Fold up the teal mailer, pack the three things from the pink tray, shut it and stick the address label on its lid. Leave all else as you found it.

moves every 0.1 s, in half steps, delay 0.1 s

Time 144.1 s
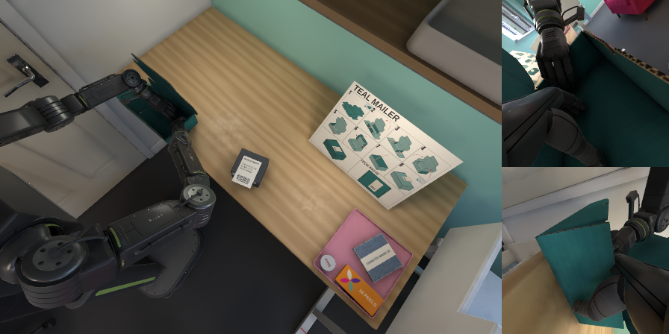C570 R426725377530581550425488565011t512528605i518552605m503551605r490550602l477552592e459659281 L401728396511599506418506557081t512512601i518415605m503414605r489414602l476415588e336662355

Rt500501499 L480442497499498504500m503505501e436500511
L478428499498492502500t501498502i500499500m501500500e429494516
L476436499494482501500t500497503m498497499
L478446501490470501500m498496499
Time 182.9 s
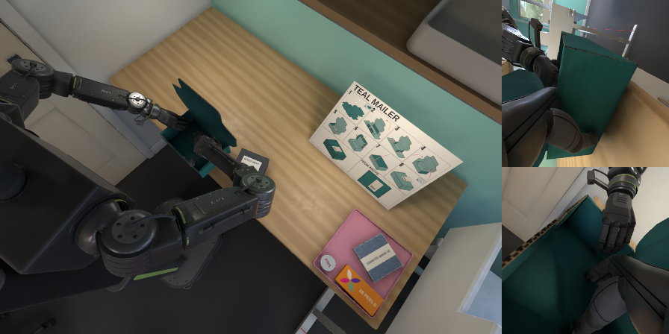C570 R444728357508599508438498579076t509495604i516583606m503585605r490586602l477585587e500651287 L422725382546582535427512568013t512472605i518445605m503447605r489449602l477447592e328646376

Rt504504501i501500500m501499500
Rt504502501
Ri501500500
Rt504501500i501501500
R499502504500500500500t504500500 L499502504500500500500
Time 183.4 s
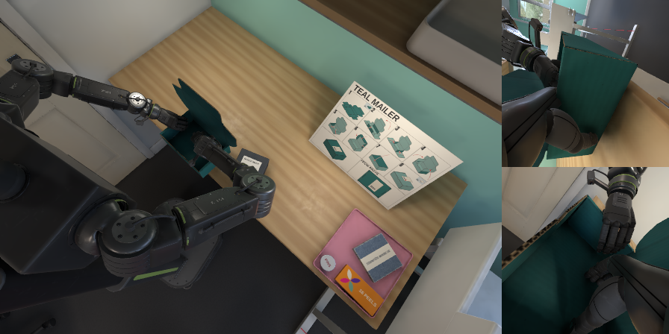C570 R444728357508599509438498579076t509496605i516583606m503584605r490586602l477585587e500651286 L422725382546582535427512568013t512472605i518445605m503447605r489449602l477447592e328646376

Rm500501500e494522483
Re487546462
Re477566446
Rt502501500e468574441
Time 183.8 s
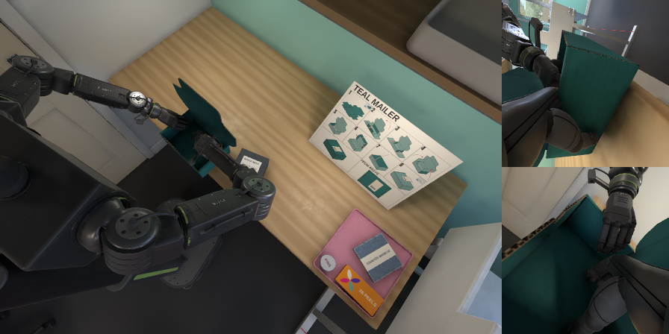C570 R444728358508599508438498578077t511494604i517583606m503585605r490586602l477585587e499653285 L422725383545582534427512567013t512472605i518445605m503447605r489449603l477447592e329645377

Re458576442 L500504498
Ri501501499e447578442
Re437576445
Re429576448
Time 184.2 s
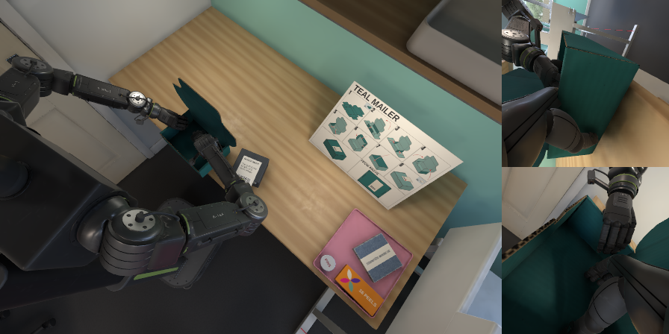C570 R444728358507599508438498578078t512494604i517583606m503585605r490586602l477585587e494665275 L422725383546582535427512567013t512472605i518445605m503447605r489449603l477447592e328645376

Ri500501500e420574452
Re425562461
R503502496
Rt501500501
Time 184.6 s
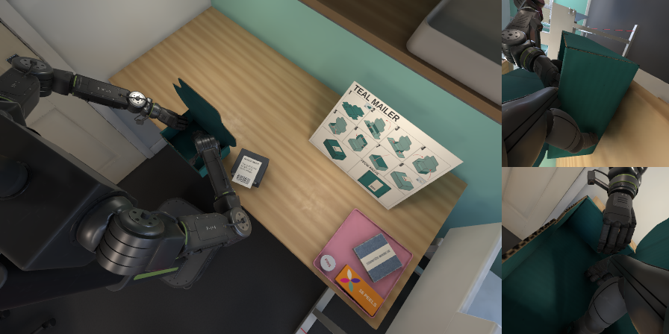C570 R444728357507599508438498578078t511494604i518585605m503585605r490586602l477585587e482677268 L422725383546582535427512567013t512472605i518445605m503447605r489449603l477447592e328645376

hold
hold
hold
R517494506 L500496498
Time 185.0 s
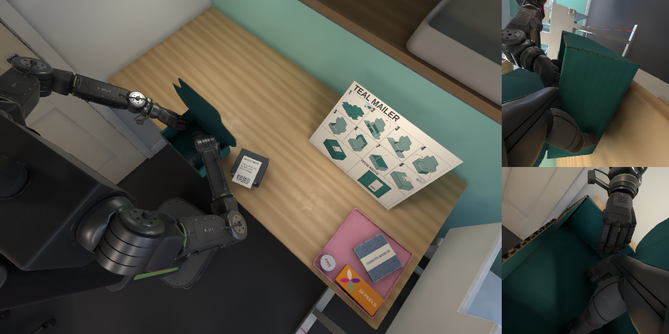C570 R444728357508599508438498578078t511495605i518585605m503585605r490586602l477585587e479679266 L422725383546582535427512567013t512472605i518445605m503447605r489449603l477447592e328645376

R532486517 L500488500500500500500
R535484521 L497482504498502502500t500502500m500499500r500498500l500498500
R527488524t500499500 L495482509495502503500t500504500m500498500r500497500l500496500
R520492533i500501500 L496486528r500496500
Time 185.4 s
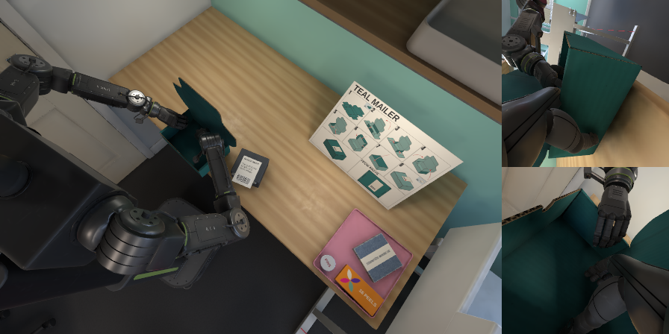C570 R448726360507599508438498579078t512495605i518585605m503585605r490586602l477585587e481678268 L422723383545582534427512568014t512473605i518445605m503447605r489448603l477446592e328644377

R516496547500498500500 L500494544
R517498563 L510498562
R520500571i500499500l499500500 L517500569
R520498571502498500500 L521500568500498500500
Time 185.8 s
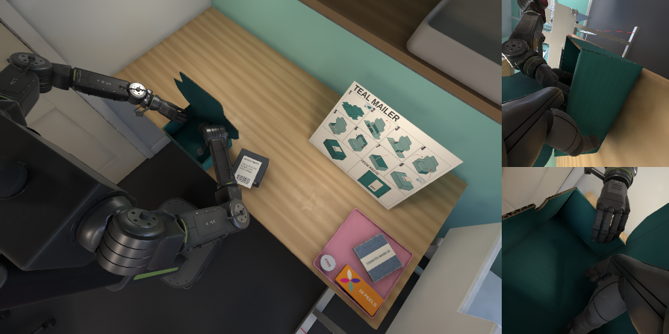C570 R451726368507599508437498578079t512494605i518586605m503585605r490586602l477585587e481676274 L422722391545583532428512568018t512476605i518445605m503445605r489445603l477443592e329643378

R518496561 L518498559t500502500i500498500m500498500r500498499l500498500
R507488535504504503500 L515498540t500508500i500493500m500493500r500493499l500493500
R495476505504512503500 L507498521t500513500i500487500m500488500r500489500l500489500
R484458471505526505500 Lt500516500i500485500m500485500r500487500l500485500
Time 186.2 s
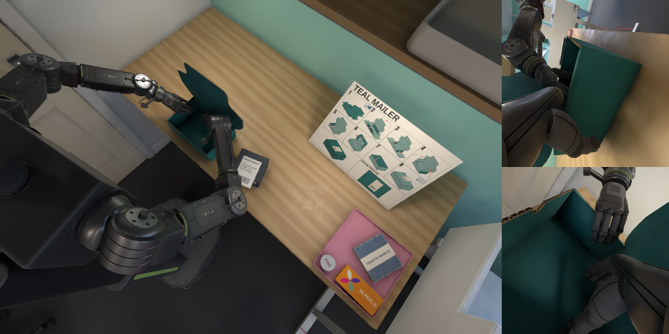C570 R454725378506599509438497578079t512494605i518585605m503585605r490586602l477584588e479673284 L425722400545583532427513567026t512480605i518442605m503441605r489441602l477439592e334644379

R475442450507536505500 L500494500500498502500r500489500
R474430442511540506500 L497476492492496511500i500494500
R476426442511542508500e482530429 L494458485483492522500
R481426445511540510500 L487444480478486525500
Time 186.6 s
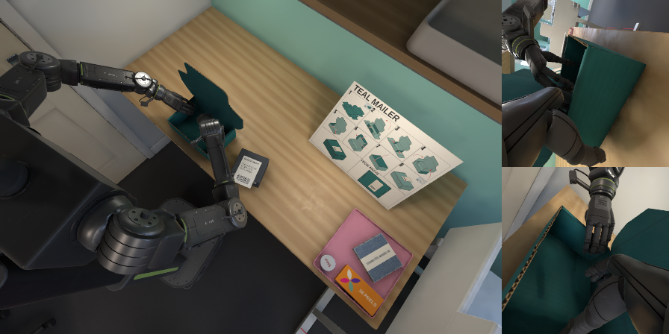C570 R450715371506599512454492588079t512494605i518585605m503585605r490586602l476584588e479677275 L425720400542585531426512566052t512493605i518429605m503429605r489428602l477426592e335643379

R489430446511542510500t500498499i500502499m500502500r500502500l500502499 L481438479479480523500
R507438447515542510500 L475438478482472514500
R530450446517542510500 L473442480485466504500
R563460438521540511500i500501500 L470452484488462496500
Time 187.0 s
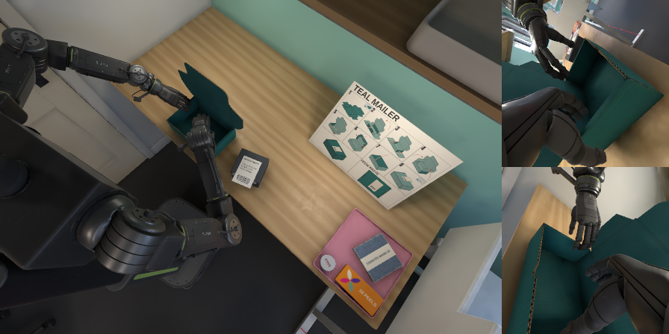C570 R449704363503598518476483596081t512492604i518586605m503587605r490587602l476586587e475681264 L421711397528592525417510555053t512494605i518428605m503428605r489428602l477426592e335628384

R589470430521536509500 L474460486491462495500
R608476424521532507500 L475468488493464493500
R616482421522530505500 L479474491493468493500t500503500i500496500m500496500r500496500l500497499
R618484420522528503500 L481480491493470493500t500509500i500490500m500490500r500490500l500492497
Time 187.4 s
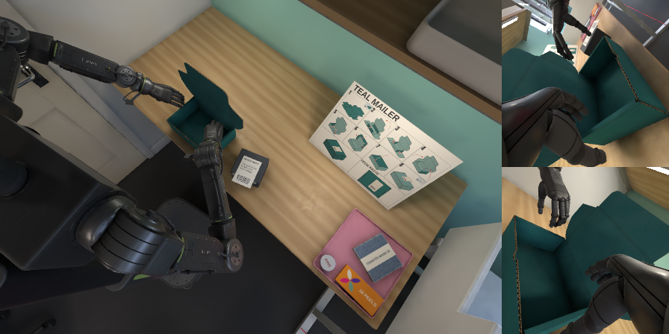C570 R463699352503596529497471596081t512492604i518587605m503587605r490588602l476586587e477681248 L417704395526593527408515536053t512494605i518428605m503428605r489428602l477426592e330620384

R616486419522526503500 L481484491493468493500t500514499i500487500m500485500r500485500l500489495
R610486424520524501500 L481484489491466493500i500491500l499491496
R598488433518520501500 L479484489489462490500i500494500l499494497
R571492453512514500500 L479484489488458488500l500498499
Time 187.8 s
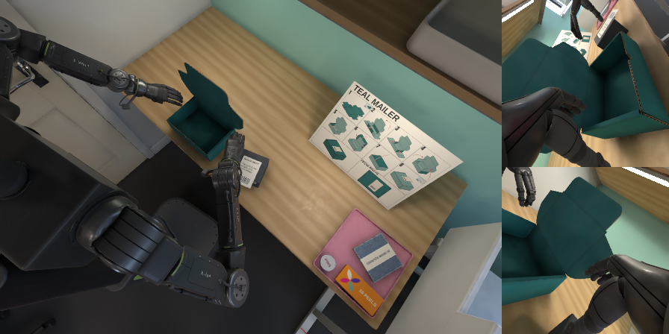C570 R482697340506592540512460591081t512492604i518587605m503587605r490588602l476586587e480673229 L414702394525593527404521517080t512507604i518415605m503414606r489413602l477415587e326616383

R540496471 L479486489486458488500l500499500
R518500488 L479486489484456486500e456522480
L479486489484458484500e451532475
L477488489484458484500e448540470
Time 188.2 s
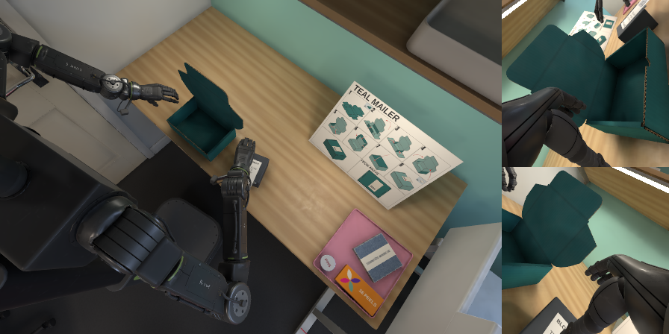C570 R489696335507590543516456589081t512492604i518587605m503587605r490588602l476586587e482669221 L411699392525593525404528491081t512508604i518415606m503413605r489412602l477414587e320617381

L477488491486458482500
L477490489487458480500
L477490489489460478500
L479490489489464478500
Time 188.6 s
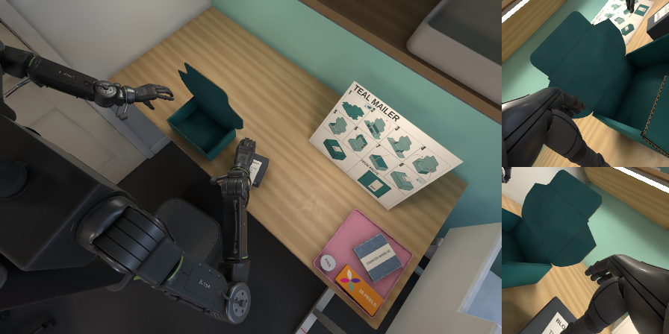C570 R489696335508590543516456589081t512492604i518587605m503587605r490588602l476586587e482669221 L407697391529593524413536466081t512508604i518415606m503413605r489412602l477415587e312623376

L483492492491468481500
L487494492494474485500
L491496493495482489500
hold
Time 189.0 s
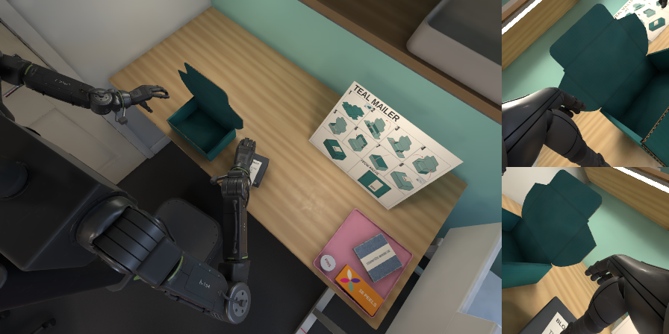C570 R489696335508590543516456589081t512492604i518587605m503587605r490588602l476586587e482669221 L405696390534591525425542450081t512508604i518415606m503413605r489412602l477415587e308626373

hold
hold
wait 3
L497498495
hold
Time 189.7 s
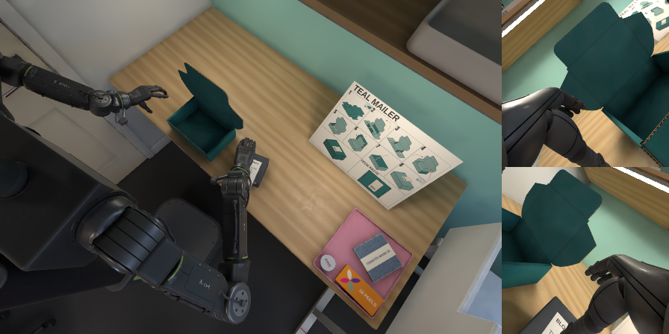C570 R489696335508590543516456589081t512492604i518587605m503587605r490588602l476586587e482669221 L404696389535590525427543447081t512508604i518415606m503413605r489412602l477415587e308627372

hold
hold
hold
Le497506495
Le490520486
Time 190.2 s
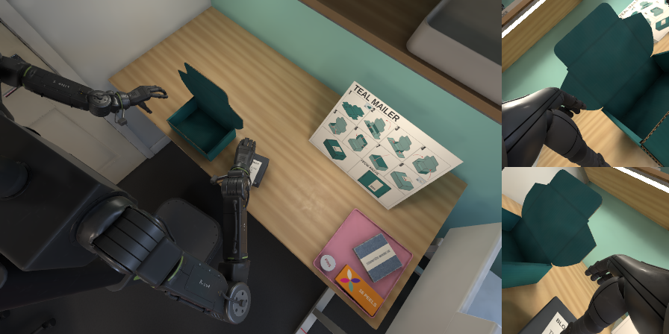C570 R489696335508590543516456589081t512492604i518587605m503587605r490588602l476586587e482669221 L404696389535590525427543447081t512508604i518415606m503413605r489412602l477415587e307627372

Le479534475
Le476542468
Le475546464
Le477544464
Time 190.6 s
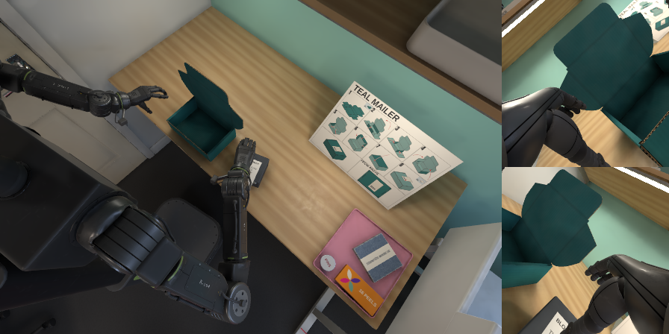C570 R489696335508590543516456589081t512492604i518587605m503587605r490588602l476586587e482669221 L404696389535590525427543447081t512508604i518415606m503413605r489412602l477415587e305631369

Le481546463
Le483548461
Le483548459
Le486552456
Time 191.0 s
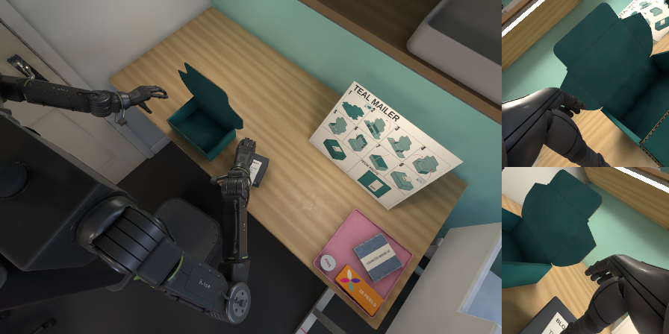C570 R489696335508590543516456589081t512492604i518587605m503587605r490588602l476586587e482669221 L404696389535590525427543447081t512508604i518415606m503413605r489412602l477415587e301639363

Le489558450
Le491562446
L500498500e496566441
Le501570436
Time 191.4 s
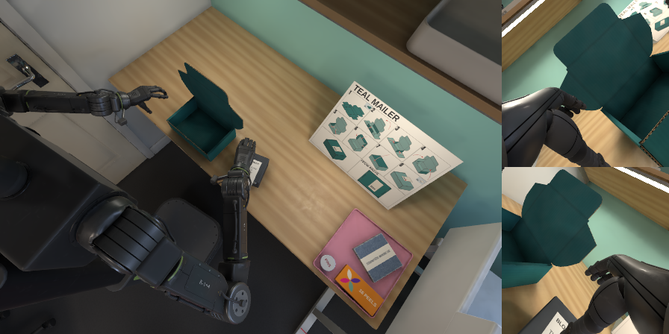C570 R489696335508590543516456589081t512492604i518587605m503587605r490588602l476586587e482669221 L404696389535590524427543447081t512508604i518415606m503413605r489412602l477415587e299647355

Le508574428
Le513576423
Le522578418
Le524566431
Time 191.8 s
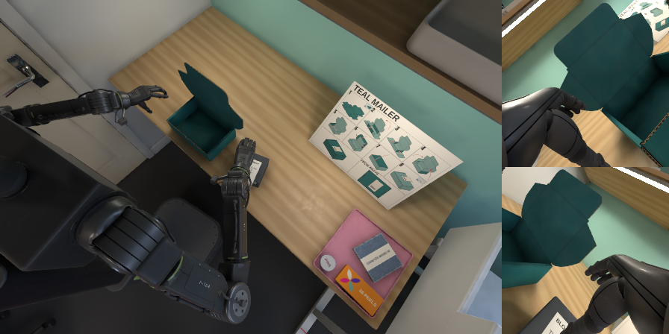C570 R489696335508590543516456589081t512492604i518587605m503587605r490588602l476586587e482669221 L404696389535590524427543447081t512508604i518415606m503413605r489412602l477415587e300659345

hold
hold
L498498500502500500500
R498498498
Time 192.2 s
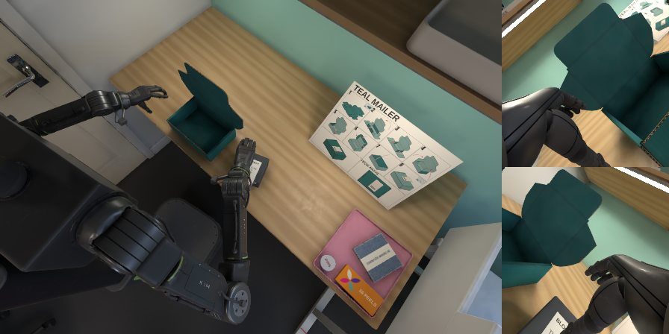C570 R489696335508590543516456589081t512492604i518587605m503587605r490588602l476586587e482669221 L404696389535590525427543447081t512508604i518415606m503413605r489412602l477415587e303667336

L498498498
hold
R498494498 L498494498
R500482498e496486499 L500482498e503486496
R500464498e496468499 L500464498e503468496
R498446498e498450500 L500446498e500452498
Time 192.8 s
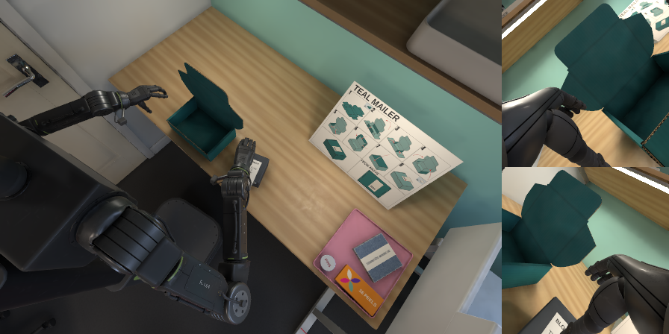C570 R489695335508590543516456589081t512492604i518587605m503587605r490588602l476586587e482668221 L404695389535590525427543447081t512508604i518415606m503413605r489412602l477415587e303667336

R498434498e502444500 L498434498e498442502
R498434498e504442501 L498434498e497442504
R500440500e502444500 L498440500e498444502
R498452500e498446500 L498452500e500448498
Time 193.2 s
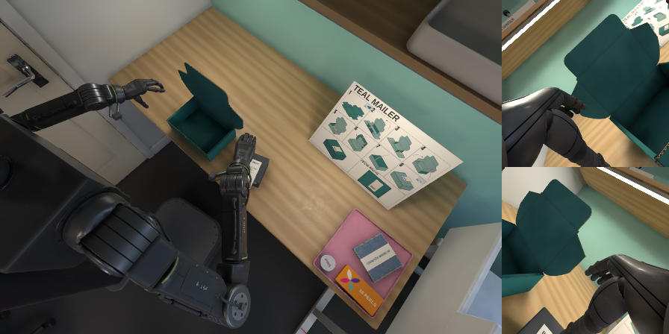C570 R489686335508590543516456589081t512492604i518587605m503587605r490588602l476586587e482660221 L404685389535590525427543447081t512508604i518415606m503413605r489412602l477415587e303658336

R498468498e496458499 L498468500e501458494
R498484498 L498484498e501476496
hold
hold
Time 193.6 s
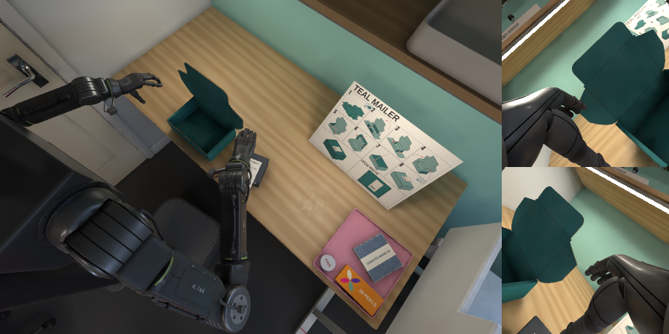C570 R489680335508590543516456589081t512492604i518587605m503587605r490588602l476586587e481652221 L404679389535590525427543447081t512508604i518415606m503413605r489412602l477415587e303651336

hold
B500499499
B499492493
B498480484
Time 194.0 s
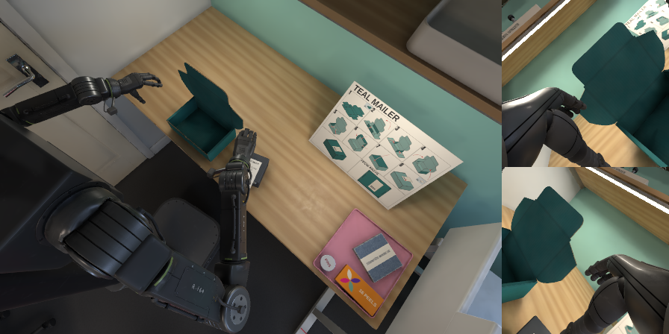C570 R490679335508590543516456589081t512492604i518587605m503587605r490588602l476586587e481652221 L404679389535590525427543448081t512508604i518415606m503413605r489412602l477415587e303651336

B497468474
B496457466
B495448459
B494443454
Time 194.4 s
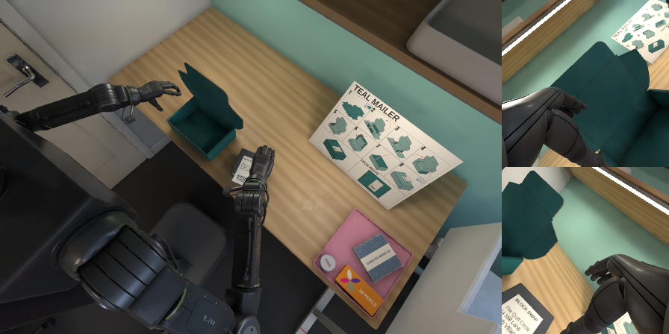C570 R507679317512590542523456587081t512492604i518587605m503587605r490588602l476586587e488652206 L427679378537590522423543454081t512508604i518415606m503413605r489412602l477415587e318651333

B493440452
B493440452
B494443453
B494449457
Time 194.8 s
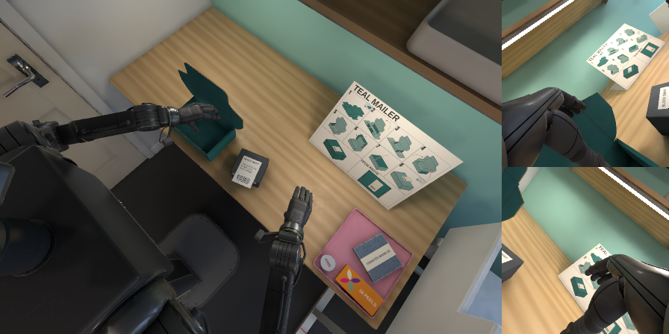C570 R533679282517590540536456583081t512492604i518587605m503587605r490588602l476586587e498652177 L462679354540590516417543466081t512508604i518415606m503413605r489412602l477415587e348650326

B495456464
B497466473
B498478482
B499490492
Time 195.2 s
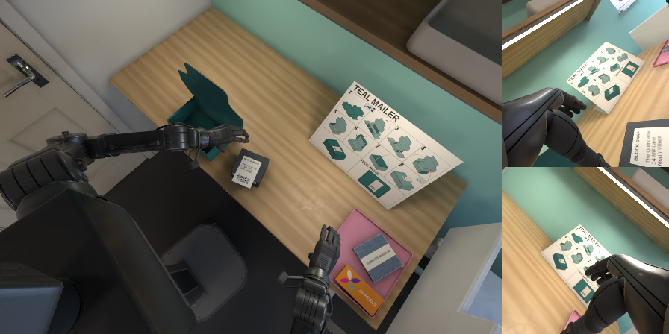C570 R548680256521590539544456579081t512492604i518587605m503587605r490588602l476586587e502652153 L484679335541590513414543474081t512508604i518415606m503413605r489412602l477415587e369650318

B501492494
B505484487
L503498496 B508472476
B510460467
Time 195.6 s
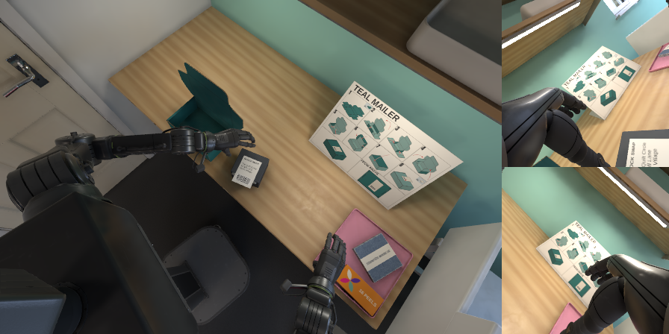C570 R551679250523590537546456577081t512492604i518587605m503587605r490588602l476586587e504652147 L490680331542590510413544477081t512508604i518415606m503413605r489412602l477415587e376650316

B511450460
B513444454
B513441451
B513440451
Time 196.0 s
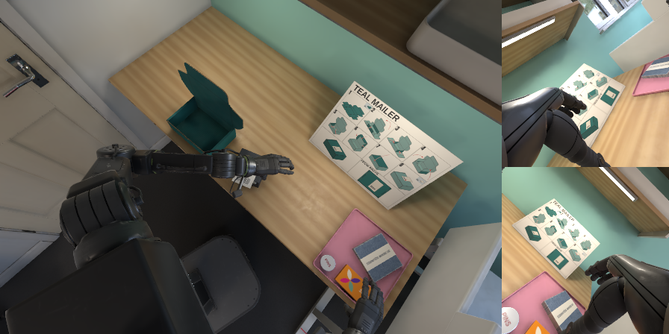C570 R572680219527590534556456571081t512492604i518587605m503587605r490588602l476586587e510652125 L523679306543590506411543488081t512508604i518415606m503413605r489412602l477415587e404651308

B513442453
B512448456
B510456463
B508465471
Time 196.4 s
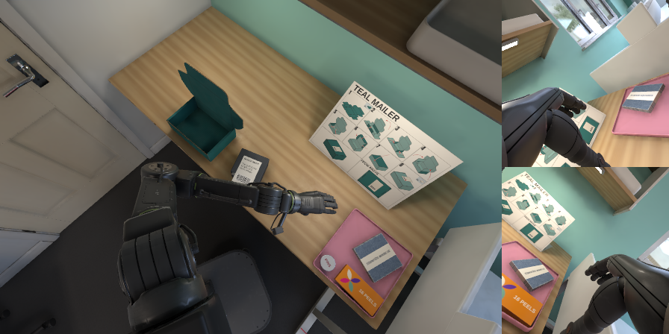C570 R589680183531590531565456562081t512492604i518587605m503587605r490588602l476586587e515652099 L551679277543590500410543501081t512508604i518415606m503413605r489412602l477415587e435651295

B506477481
B503490492
hold
hold
